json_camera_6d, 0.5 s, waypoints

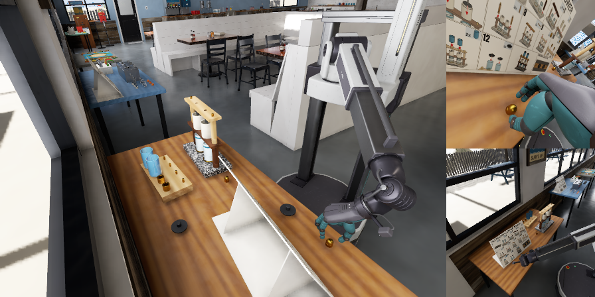R 339 273 741, 4 84 54, -92 -18 36, 39, tips 15 21 122, 24 74 123, 6 74 123, -8 31 78, -18 32 70. Base. Camera 683, -4 -85 -53
{"arm": {"position": [0.339, 0.273, 0.741], "rotation": [-0.399, 0.508, -0.763, -0.916, -0.183, 0.358], "gripper": 0.039, "thumb": [0.015, 0.021, 0.122], "index": [0.024, 0.074, 0.123], "middle": [0.006, 0.074, 0.123], "ring": [-0.008, 0.031, 0.078], "little": [-0.018, 0.032, 0.070]}, "base": [0.000, 0.000, 0.000]}

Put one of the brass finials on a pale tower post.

{"arm": {"position": [0.340, 0.296, 0.755], "rotation": [-0.400, 0.508, -0.763, -0.916, -0.183, 0.358], "gripper": 0.022, "thumb": [0.015, 0.032, 0.121], "index": [0.024, 0.066, 0.123], "middle": [0.006, 0.066, 0.123], "ring": [-0.009, 0.031, 0.077], "little": [-0.018, 0.033, 0.070]}, "base": [0.000, 0.000, 0.000]}
